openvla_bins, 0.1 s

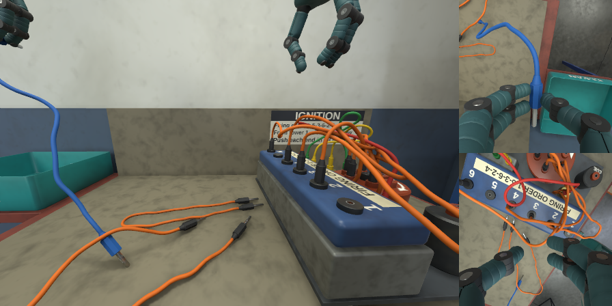R 145 -162 264, 0 97 23, 53 20 -83, 27, tips 0 -23 145, 12 22 147, -12 22 147. L -426 -218 277, -1 98 22, -99 1 -12, 10, tips 0 14 145, 12 -13 147, -12 -13 146. Base. Head -4 13. Camera 1067, 0 -97 -23

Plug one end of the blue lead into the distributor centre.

124 127 129 129 121 126 55 128 128 128 128 128 128 128 128 128 128 128 128 128 128 128 0 128 128 128 128 128 128 128 128 128 128 128 128 128 128
